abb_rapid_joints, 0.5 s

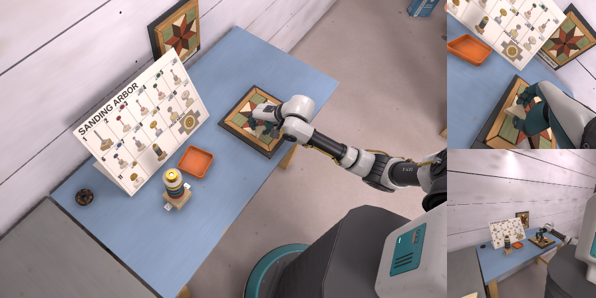R joints 5 23 107 13 -74 18, 470 -359 75, 1 -1 -100, 98 -20 1, 25, tips 15 26 124, 23 67 125, 6 66 125, -10 41 59, -22 41 53. Torso joints 390. Base. Camera 345 264 1051, 18 -44 -88, -90 -43 3
MoveAbsJ [5.2,23.0,107.1,12.5,-74.5,17.6], vmax, fine, tool0;
g_MoveTo 25.3;
Set_thumb [15.2,26.2,123.9];
Set_index [23.4,66.7,125.1];
Set_middle [6.2,66.3,124.9];
Set_ring [-9.6,41.2,59.3];
Set_little [-21.6,40.5,53.4];
Set_torso [389.9];
Set_base [0.0,0.0,0.0];

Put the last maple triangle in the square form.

MoveAbsJ [-8.4,41.9,109.8,24.0,-62.1,28.2], vmax, fine, tool0;
g_MoveTo 10.7;
Set_thumb [15.4,30.6,123.0];
Set_index [23.7,64.8,124.2];
Set_middle [6.2,64.4,124.2];
Set_ring [-9.6,41.3,59.2];
Set_little [-21.4,40.4,53.8];
